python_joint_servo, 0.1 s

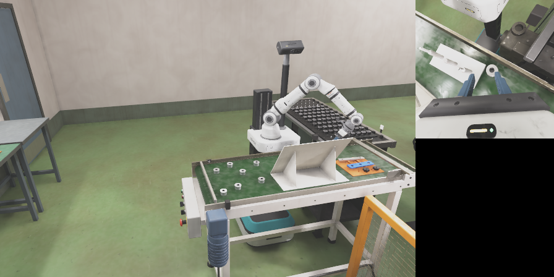R joints -47 37 95 0 79 12, 370 334 85, -35 -39 -85, -60 79 -11, 46. Torso joints 580. Base. Camera 1935 -857 932, -90 17 -41, 20 98 -3
arm.servo_j([-0.825, 0.650, 1.657, -0.004, 1.383, 0.208])
arm.gripper.move(0.046)
torso.move(0.580)
base.move(0.000, 0.000, 0.000)

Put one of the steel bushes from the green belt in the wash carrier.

arm.servo_j([-0.850, 0.738, 1.568, -0.021, 1.494, 0.133])
